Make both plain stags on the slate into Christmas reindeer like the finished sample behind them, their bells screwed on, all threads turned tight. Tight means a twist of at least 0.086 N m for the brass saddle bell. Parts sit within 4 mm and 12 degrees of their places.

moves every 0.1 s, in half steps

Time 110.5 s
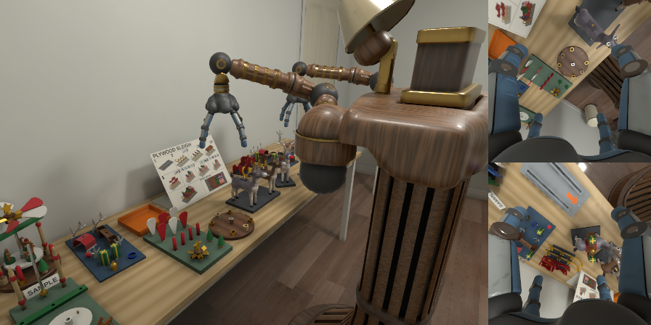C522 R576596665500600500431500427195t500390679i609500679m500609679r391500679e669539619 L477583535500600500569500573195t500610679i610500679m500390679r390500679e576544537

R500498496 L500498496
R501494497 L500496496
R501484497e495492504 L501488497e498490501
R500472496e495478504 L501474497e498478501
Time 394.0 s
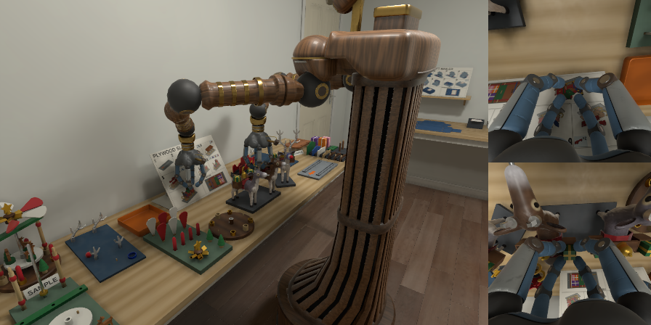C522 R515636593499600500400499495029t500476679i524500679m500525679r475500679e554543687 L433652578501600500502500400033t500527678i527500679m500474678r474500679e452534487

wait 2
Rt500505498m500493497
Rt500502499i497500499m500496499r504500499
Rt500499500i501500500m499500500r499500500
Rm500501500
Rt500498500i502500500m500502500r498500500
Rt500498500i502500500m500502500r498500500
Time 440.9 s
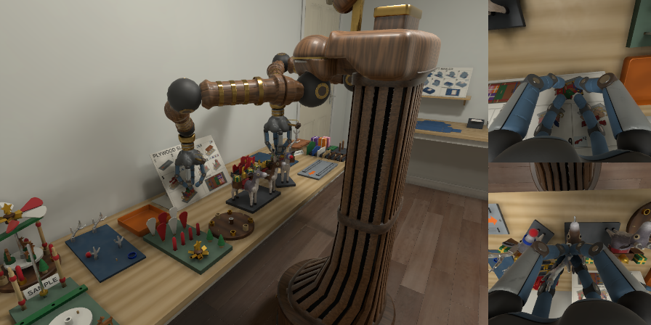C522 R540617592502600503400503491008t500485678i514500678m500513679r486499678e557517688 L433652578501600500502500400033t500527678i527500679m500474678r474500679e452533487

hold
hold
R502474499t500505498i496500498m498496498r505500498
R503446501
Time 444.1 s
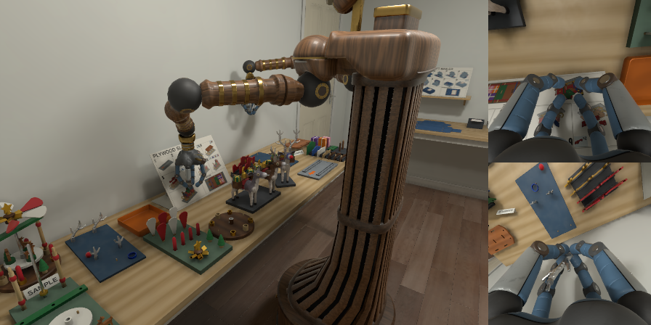C522 R513597732504600500406504535008t500485678i514499678m500512679r486499678e614518720 L433652578501600500502500400033t500527678i527500679m500474678r474500679e452534487

R493596529503502501500e477558502
R497604508e478560501
R498608496e482560499
R500606496
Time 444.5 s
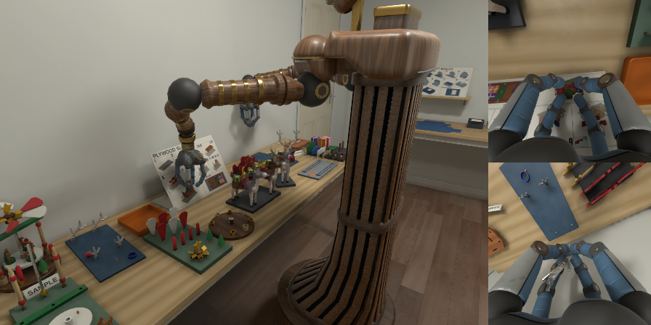C522 R512620736504600501407504536008t500485678i514499678m500512679r486499678e611530720 L433652578501600500502500400033t500527678i527500679m500474678r474500679e452533487

R501604497
R503606497e480564494
R503606497e481560491
R501604497e477564488
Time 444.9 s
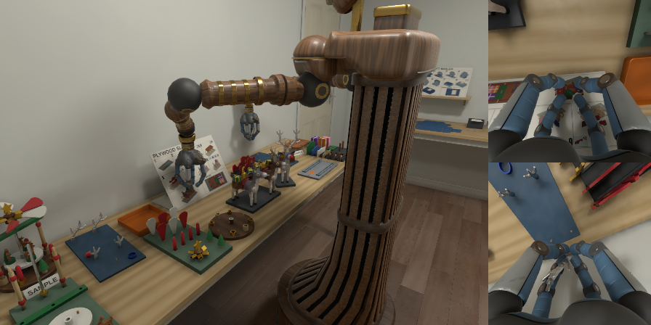C522 R512644736504600501407504536008t500485678i514499678m500512678r486499678e609544719 L433652578501600500502500400033t500527678i527500679m500474678r474500679e452534487

R501600497t500507497i493500496m500494497e478564486
R502592499e476556485
R502574499
R501552497
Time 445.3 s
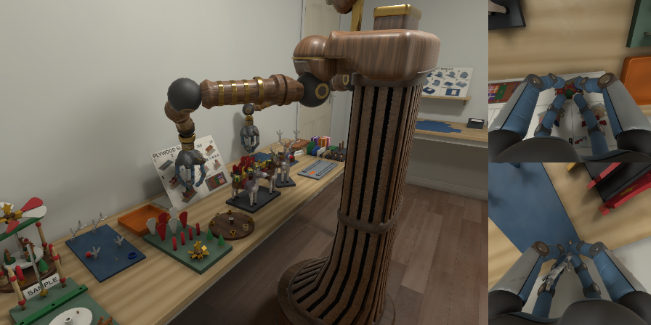C522 R511664736504600501407503536008t500485679i514499678m500513679r486500678e605555716 L433652578501600500502500400033t500527678i527500679m500474678r474500679e452533487

R504526498
R503506501
R502498499
hold
hold
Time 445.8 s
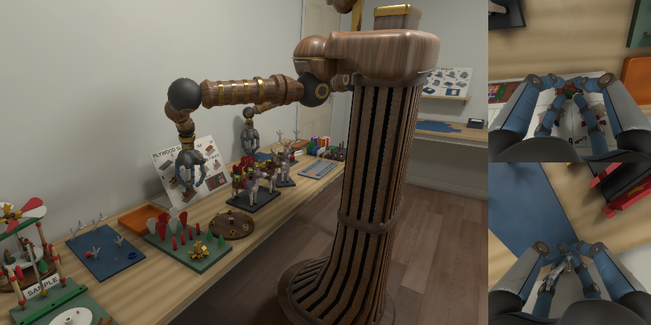C522 R512668736504600501407503536008t500485679i514499678m500513679r486500678e605558716 L433652578501600500502500400033t500527678i527500679m500474678r474500679e452533487

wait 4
R501498497
hold
hold
hold
R504498500498504501500
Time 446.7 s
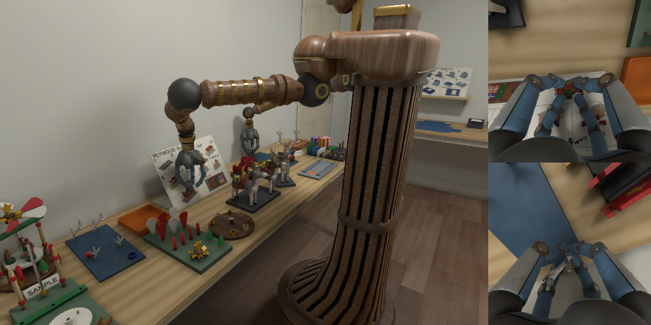C522 R511668736504600501407503536008t500485679i514499678m500513679r486500678e605558716 L433652578501600500502500400033t500527678i527500679m500474678r474500679e452533487

R504500500496508500500
R503502501497508499500
R502504499
R504506498500502500500
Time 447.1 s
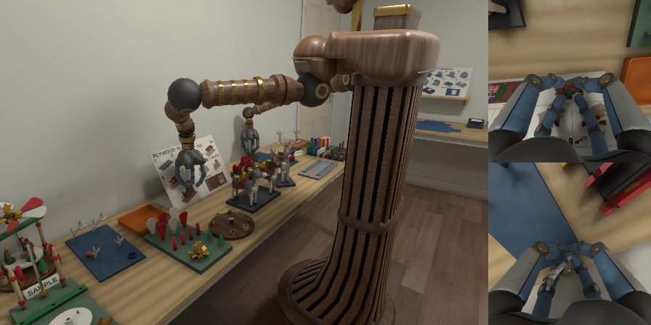C522 R511668736504600499408504540008t500485679i514499678m500513679r486500678e604559715 L433652578501600500502500400033t500527678i527500679m500474678r474500679e452533487

R504506498
R502506499
R502506499
R502508499
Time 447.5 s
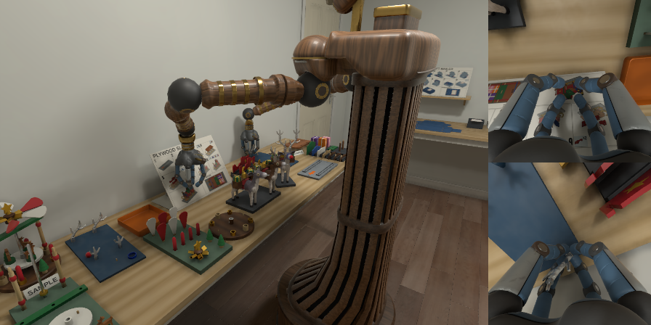C522 R512670736504600499409504540008t500485679i514499678m500513679r486500678e604560715 L433652578501600500502500400033t500527678i527500679m500474678r474500679e452533487

R502506499
R503508501
R503508501
R503506501
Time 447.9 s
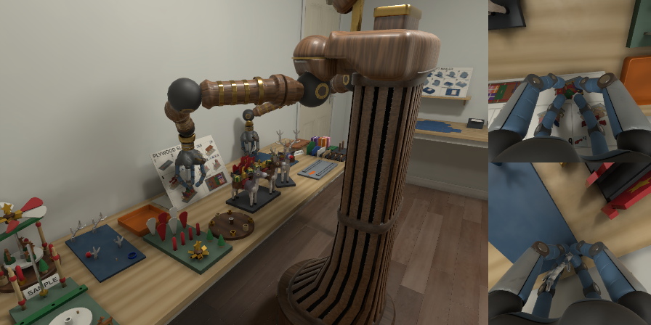C522 R512672736504600499409504540008t500485679i514499678m500513679r486500678e604562715 L433652578501600500502500400033t500527678i527500679m500474678r474500679e452534487

hold
R502502499
hold
hold
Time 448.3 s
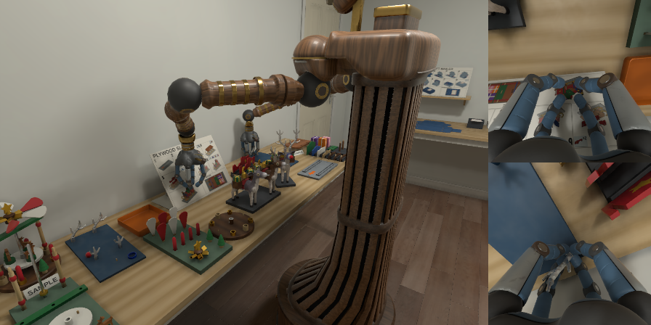C522 R512673736504600499409504540008t500485679i514499678m500513679r486500678e603562714 L433652578501600500502500400033t500527678i527500679m500474678r474500679e452534487

hold
Rt500504498i496500498m500497499r503500499
R503498501t500499500i499500500m500499500r501500500
Ri501500500m500501500r499500500
Rt500498500i502500500m500502500r498500500
Rt500498499i502500499m500503499r498500499
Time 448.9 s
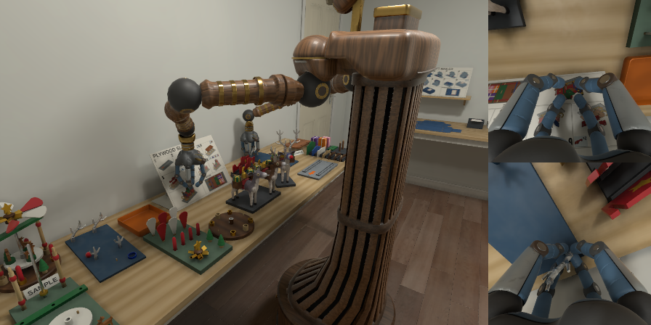C522 R512673736504600499409504540012t500483679i516499679m500514679r484500678e604562715 L433652578501600500502500400033t500527678i527500679m500474678r474500679e452534487

Rt500498500i503500500m500503500r497500500
Rt500494500i507500500m500509500r493500500
Rr494500501
Rr495500501
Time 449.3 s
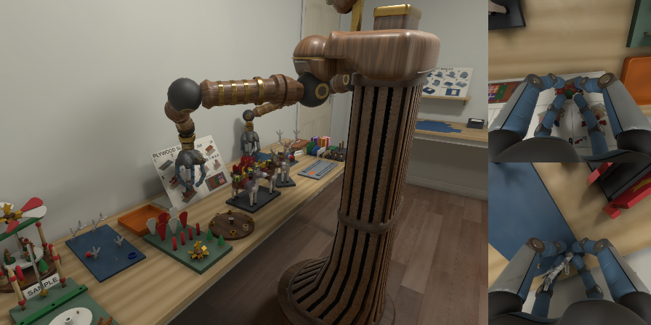C522 R512673736504600499409504540023t500478679i521499678m500521679r479500678e604562715 L433652578501600500502500400033t500527678i527500679m500474678r474500679e452533487

hold
hold
hold
R502498499501494502500
R502498499499484503500e495498498
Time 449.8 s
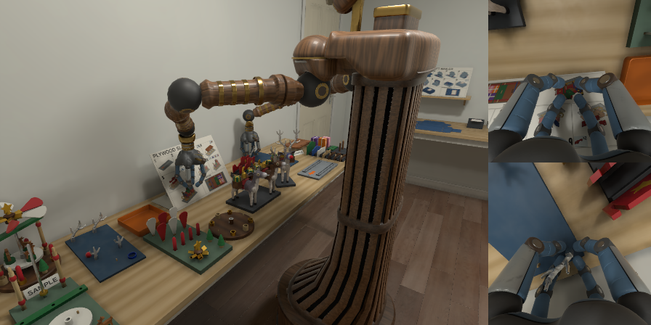C522 R512673736503600499407503537027t500477679i523499679m500523679r477500679e604562715 L433652578501600500502500400033t500527678i527500679m500474678r474500679e452533487

R504498498499472503500
R504498498502462504500
R504498498502458504500
R504498500499458503500
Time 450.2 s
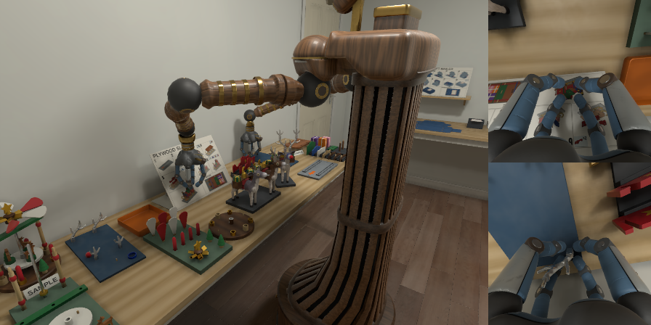C522 R512673736501600500400501509027t500477679i523499679m500523679r477500679e606561715 L433652578501600500502500400033t500527678i527500679m500474678r474500679e452533487

R503498501499462503500e499500498
R502498499499470503500
R503496497501480502500
R504498498
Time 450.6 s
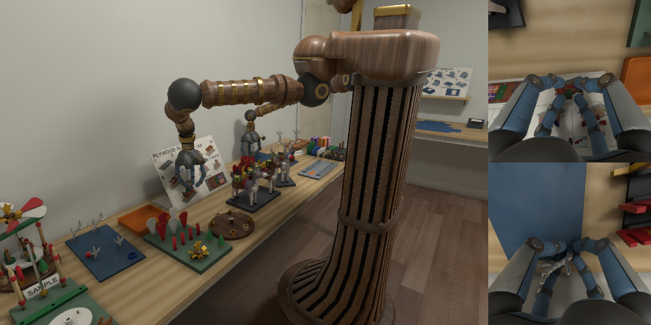C522 R512673736500600500401500489027t500477679i523499679m500523679r477500679e607561716 L433652578501600500502500400033t500527678i527500679m500474678r474500679e452534487

hold
hold
hold
R501496497500496500500t500505500i496501500m500495500r504500500
R501496497500492500500
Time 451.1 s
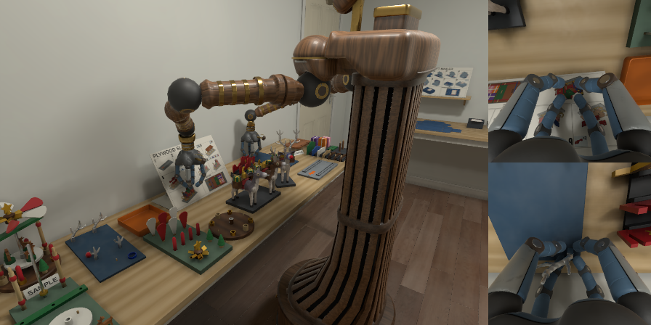C522 R512673736500600500401500489027t500477679i523499679m500523679r477500679e607561716 L433652578501600500502500400033t500527678i527500679m500474678r474500679e452533487

Rt500505500i495500500m500495500r505500500
Rt500505500i495500500m500495500r505500500
Rt500505500i495500500m500495500r505500500
Rt500505500i495500500m500494500r505500500
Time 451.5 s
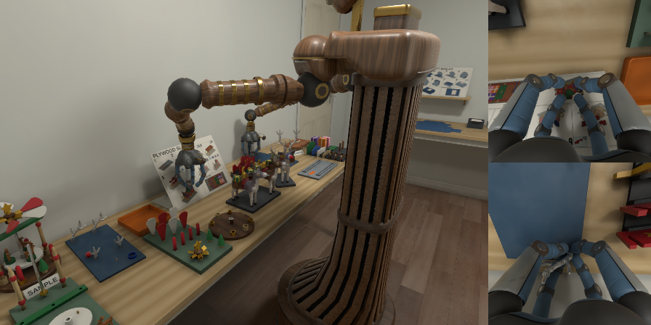C522 R512672736500600500401500486015t500484679i518500679m500518680r483500679e607561716 L433652578501600500502500400033t500527678i527500679m500474678r474500679e452533487

Rt500501499i498500499m500497498r502500499
Rt500504497i493500496m500492495r506500496
Rt500505496i491500495m500491494r508500495
Ri492500496
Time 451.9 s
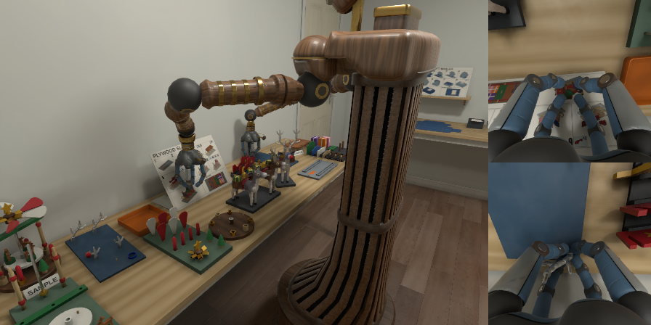C522 R512672736500600500401500486013t500484679i517500679m500517679r484499679e607561716 L433652578501600500502500400033t500527678i527500679m500474678r474500679e452534487

R502494499t500506497i492500495
R502480499i491500495m501491495
R502462499r508501495
R503438501e501466508
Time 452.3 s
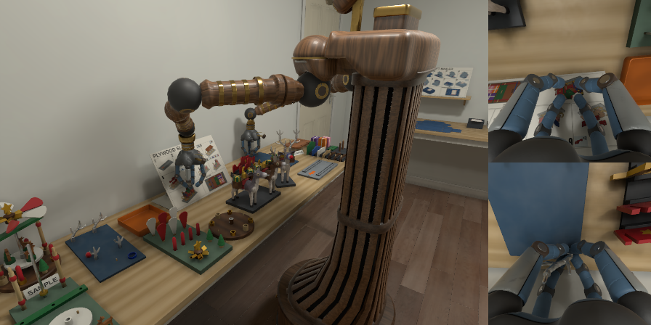C522 R512668736500600500401500486012t500485679i516500679m499516679r484499679e608559717 L433652578501600500502500400033t500527678i527500679m500474678r474500679e452533487

R504420498e500454511
R502404499e507448510
R502396499e504446509
R503392501e503446507
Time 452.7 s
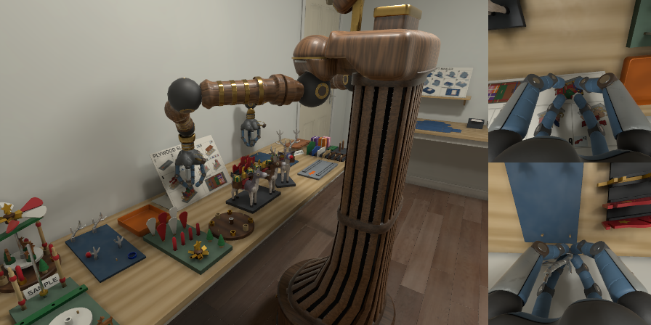C522 R512648736499600501401499486012t500485679i516500679m499516679r484499678e612546720 L433652578501600500502500400033t500527678i527500679m500474678r474500679e452534487

R502392499e504444505
R502394499
R502394499
R502394499e497448499
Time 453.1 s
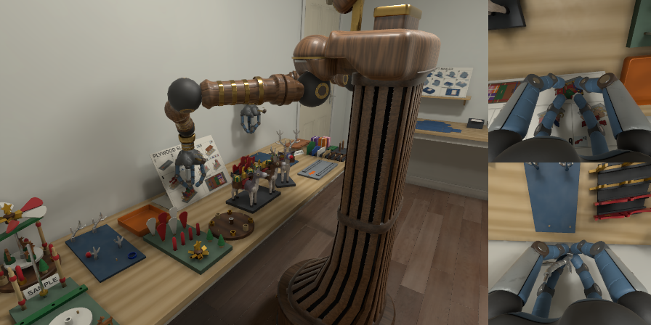C522 R512625736499600501401499486012t500485679i516500679m499516679r484499678e615534721 L433652578501600500502500400033t500527678i527500679m500474678r474500679e452533487

R502392499e492442497
R502394495e496446495
R505396487e498448495
R510408465e502454495
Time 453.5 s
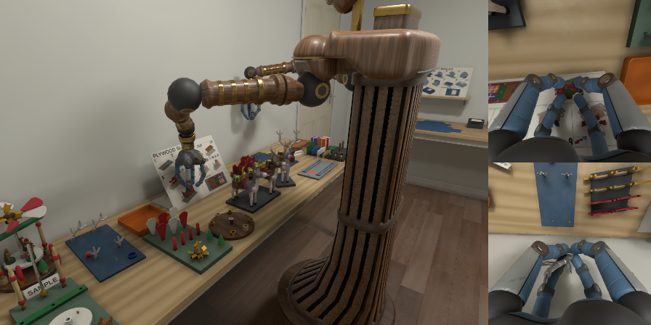C522 R512602735499600500401499486012t500485679i516500679m499516679r484499678e617520720 L433652578501600500502500400033t500527678i527500679m500474678r474500679e452533487

R514424439e506460495
R520452417497500499500e507470497
R522476402497502499500e505480498
R521492396e508488499
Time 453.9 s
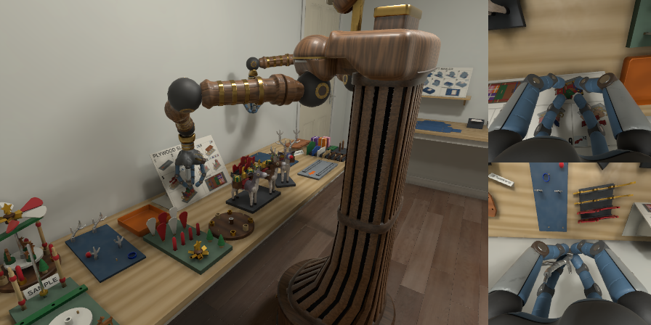C522 R516590718500600500401500486012t500485679i516500679m499516679r484499678e621511720 L433652578501600500502500400033t500527678i527500679m500474678r474500679e452533487

R521498396e499492498
R523500395e495494498
R522502394497502499500e490494498
R522500394e485492496
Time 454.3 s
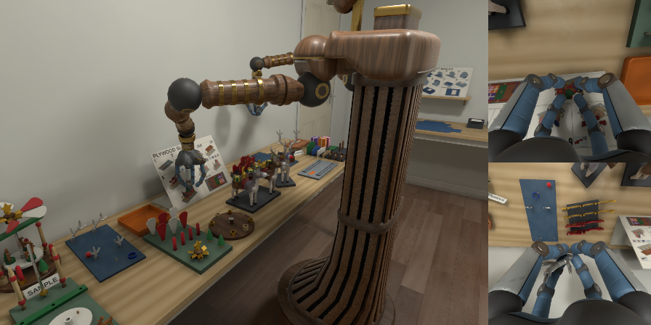C522 R520590695500600500401500487012t500485679i516500679m499516679r484499678e622508719 L433652578501600500502500400033t500527678i527500679m500474678r474500679e452533487

R521500394t500506497i491499496r507501497e480494496
R521500394e476496495
R523500395497502499500e471494493
R523500395e465492491
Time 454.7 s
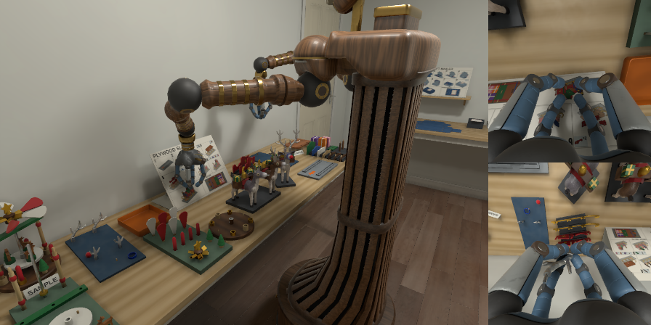C522 R524590675500600500401500488012t500485679i516500679m499516679r484499679e618505718 L433652578501600500502500400033t500527678i527500679m500474678r474500679e452534487

R522500394e461492491
R523498395e456494489
R523498395497502499500e450494487
R523500395e443492482
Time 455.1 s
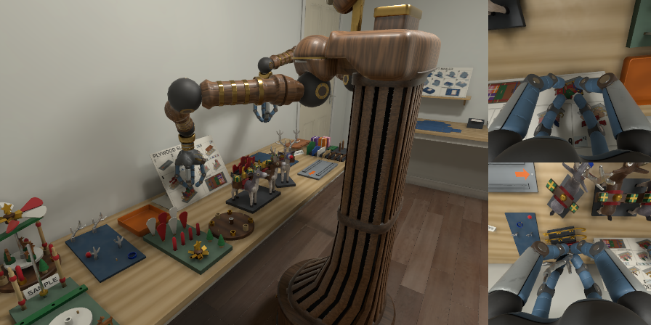C522 R530590649500600500401500489012t500485679i516500679m499516679r484499679e608502715 L433652578501600500502500400033t500527678i527500679m500474678r474500679e452534487

R521500396e438492480
R521498396e435494477
R523498395e430492470
R524498397497502499500e427492465
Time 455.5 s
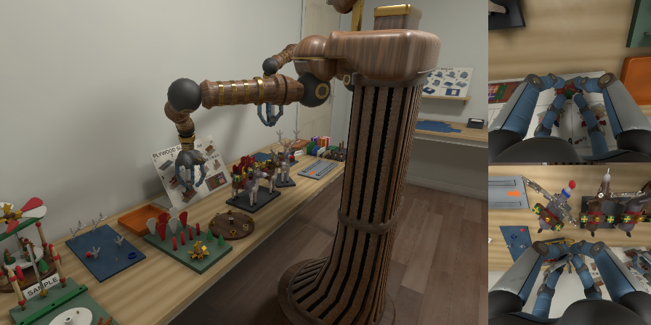C522 R533590628500600500401500490012t500485679i516500679m499516679r484499679e594498708 L433652578501600500502500400033t500527678i527500679m500474678r474500679e452534487

R522498398e426492461
R522506398e416526463
R523518400e408552462
R520544417
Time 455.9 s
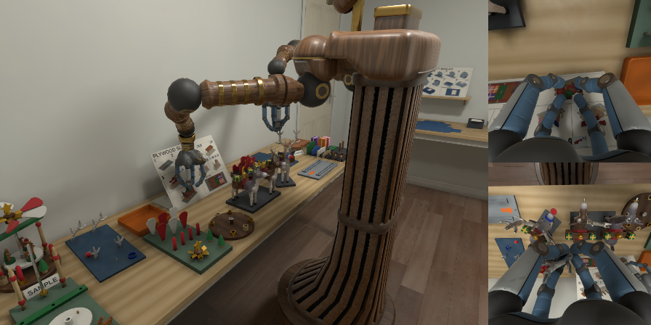C522 R538591603501600499400501491012t500485679i516500679m499516679r484499679e574502698 L433652578501600500502500400033t500527678i527500679m500474678r474500679e452534487

R517568435498502501500
R511584462
R507586486
R505572498e485550500
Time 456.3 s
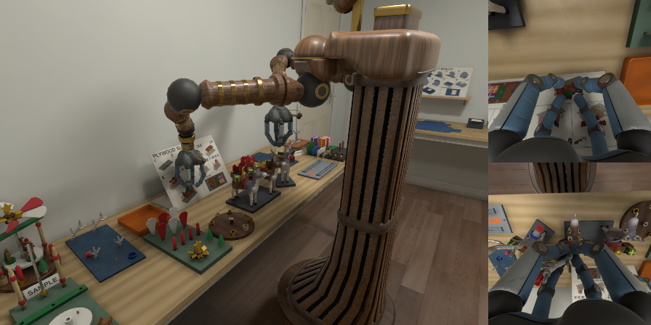C522 R540607593501600499400501492012t500485679i516500679m499516679r484499679e562513692 L433652578501600500502500400033t500527678i527500679m500474678r474500679e452533487

R504552500i491500495m501492496r508501496e492534501
R503528501e498516501
hold
R502498499
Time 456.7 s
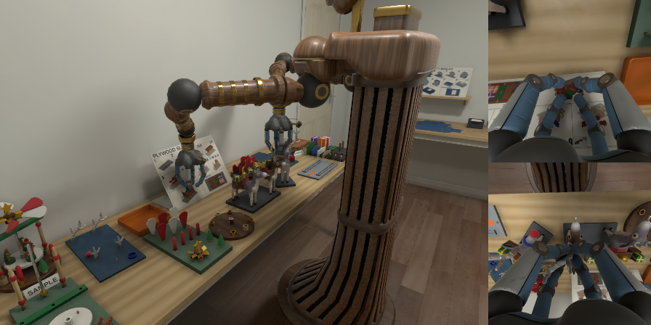C522 R540616593501600498400501492012t500485679i516500679m499516679r484500679e560517691 L433652578501600500502500400033t500527678i527500679m500474678r474500679e452534487

hold
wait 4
R504500500
hold
hold
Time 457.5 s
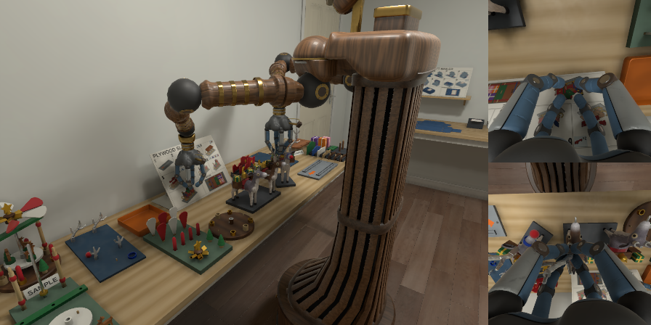C522 R541617593501600498400500492012t500485679i516500679m499516679r484500679e560517692 L433652578501600500502500400033t500527678i527500679m500474678r474500679e452534487

hold
R503500501499496498500
R502502499499492494500
R502502499499492494500
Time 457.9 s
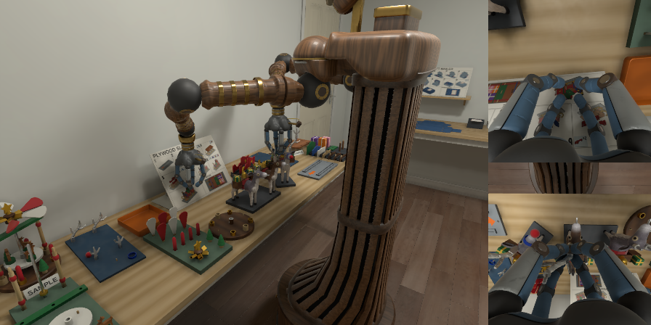C522 R541617593503600498401503489012t500485679i516500679m499516679r484500679e560518692 L433652578501600500502500400033t500527678i527500679m500474678r474500679e452534487

R502504499
R503506501
R504508500
R504510500
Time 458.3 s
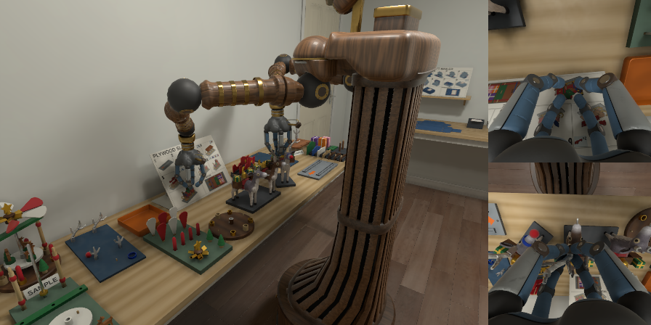C522 R541619593504600498401504487012t500485679i516500679m499516679r484500679e560519691 L433652578501600500502500400033t500527678i527500679m500474678r474500679e452534487

R502510499
R502510499
R504510500
R504510500
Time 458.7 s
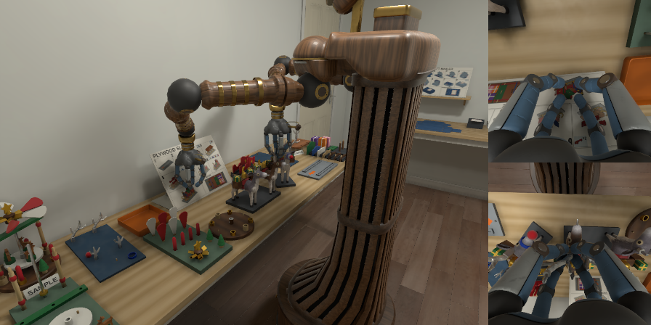C522 R540621593504600498401504487012t500485679i516500679m499516679r484500679e559521691 L433652578501600500502500400033t500527678i527500679m500474678r474500679e452534487

R504510500
R503508501
R503504501
hold
hold
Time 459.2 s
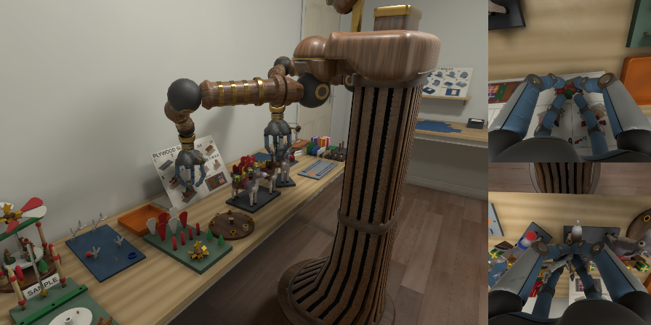C522 R540622593504600498401504487012t500485679i516500679m499516679r484500678e559522691 L433652578501600500502500400033t500527678i527500679m500474678r474500679e452534487

Rt500503498i495500497m501496498r504500498
Rt500499500i499500500m500499500r501500500
Ri501500500m500501500r499500500
Rt500498500i502500500m500502500r498500500
Rt500498500m500502500r497500500
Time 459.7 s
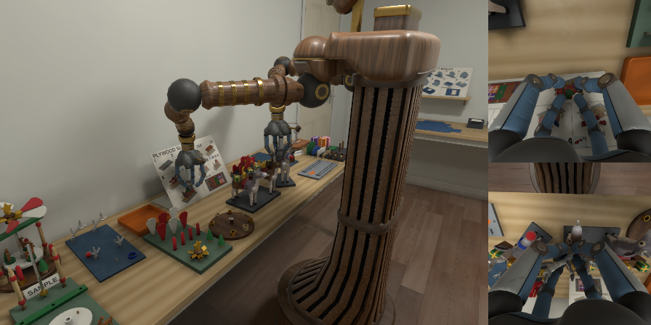C522 R540622593504600498401504487015t500483679i518500679m500518679r483500679e559522691 L433652578501600500502500400033t500527678i527500679m500474678r474500679e452534487

Rt500497500i503500500m500503500r497500500
Rt500492500i508500500m500508500r492500500
Rt500487500i513500500m500513500r487500500
hold
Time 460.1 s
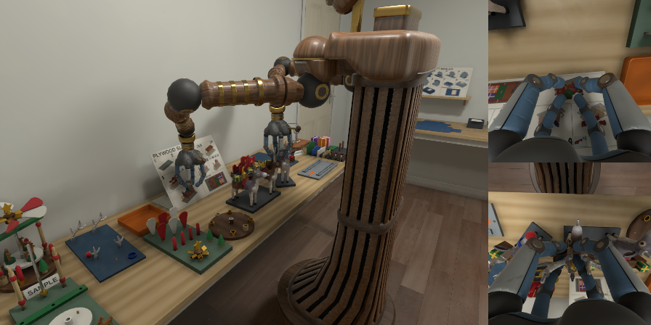C522 R540623593504600498401504487030t500475679i525500679m500525679r476500678e559522691 L433652578501600500502500400033t500527678i527500679m500474678r474500679e452534487

hold
hold
hold
hold
hold
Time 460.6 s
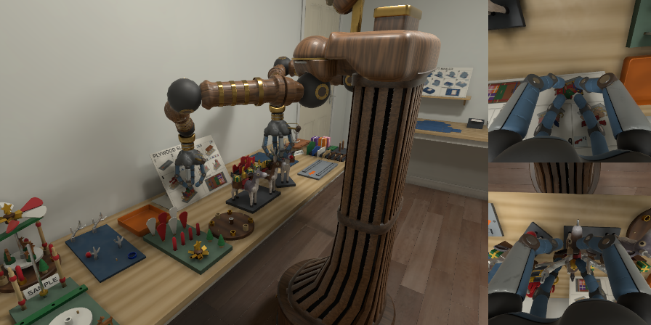C522 R540623593504600498401504487044t500469679i532500679m500532679r469500679e559522691 L433652578501600500502500400033t500527678i527500679m500474678r474500679e452534487

R504486498
R504464498e505474502
R503438501e512454503
R503416501e519450507
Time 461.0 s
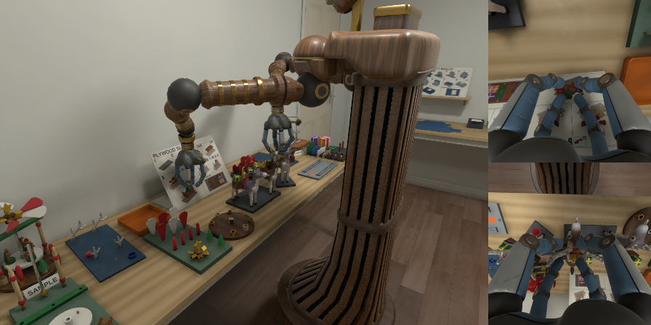C522 R540613593504600498401504487044t500469679i532500679m500532679r469500679e560516691 L433652578501600500502500400033t500527678i527500679m500474678r474500679e452533487

R504404505e527446512
R505398515e538442516
R508408538e558450531
R510428566
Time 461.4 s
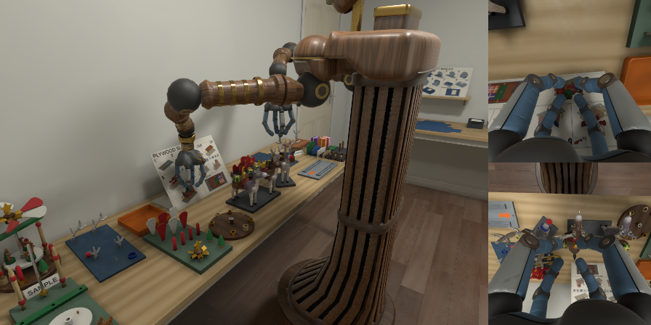C522 R541594597504600498401503487044t500469679i532500679m500532679r469500679e569504696 L433652578501600500502500400033t500527678i527500679m500474678r474500679e452534487

R512454589500500500500
R511478603
R511494607e602510557
R513500606503502501500
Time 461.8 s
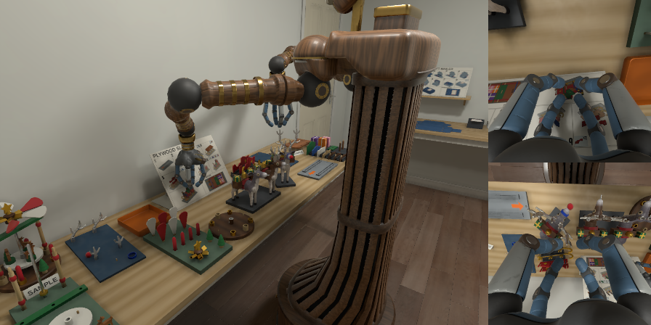C522 R543588621503600498401503487044t500469679i532500679m500532679r469500679e592503709 L433652578501600500502500400033t500527678i527500679m500474678r474500679e452534487

R512500604
R512498604
R511498607e599514530
R511500607e593508522
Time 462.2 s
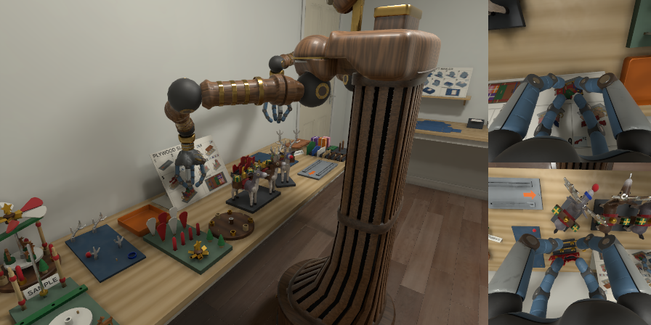C522 R545588645503600498401502487044t500469679i532500679m500532679r469500679e615507717 L433652578501600500502500400033t500527678i527500679m500474678r474500679e452534487

R513500606503502501500
R512500604
R512500604503500503500
R510500605e570514506
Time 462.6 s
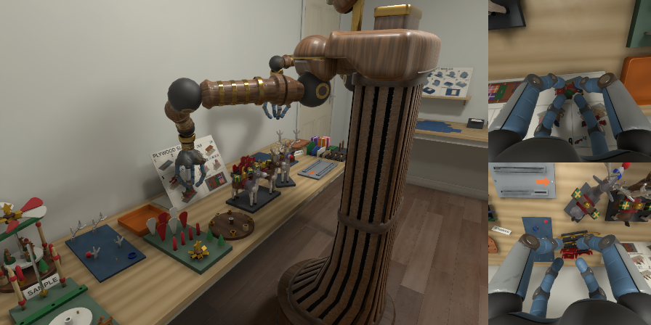C522 R546588668501600498401501488044t500469679i532500679m500532679r469500679e634510720 L433652578501600500502500400033t500527678i527500679m500474678r474500679e452534487

R511498607e562506501
R510498605503502501500e550510499
R510502605e544514500
R510504605e535514500
